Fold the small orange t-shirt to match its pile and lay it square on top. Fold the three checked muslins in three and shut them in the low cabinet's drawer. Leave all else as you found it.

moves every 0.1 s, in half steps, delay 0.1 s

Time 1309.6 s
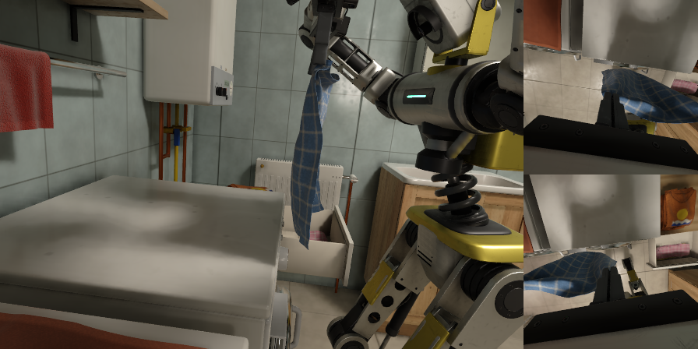C513 R525486432485599501503500600002e536449501 L520486386497600500519500598002e560448327

hold
hold
hold
hold
hold
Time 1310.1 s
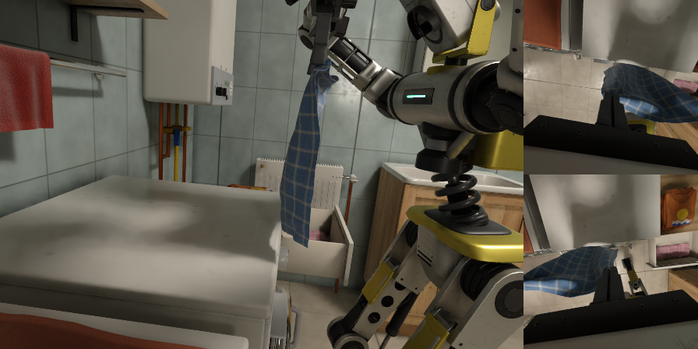C513 R525486432485599501503500600002e536449501 L520486386497600500519500598002e560448327

hold
hold
hold
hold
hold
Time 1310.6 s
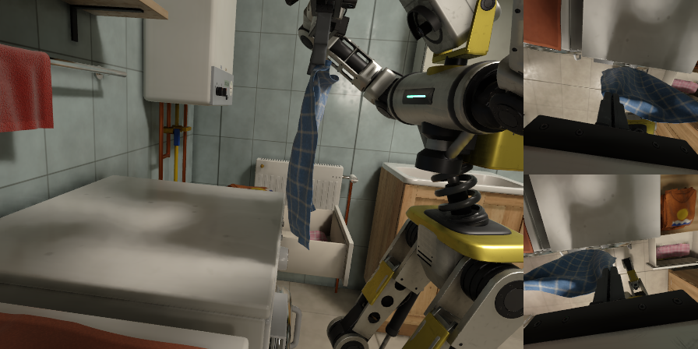C513 R525486432485599501503500600002e536449501 L520486386497600500519500598002e560448327

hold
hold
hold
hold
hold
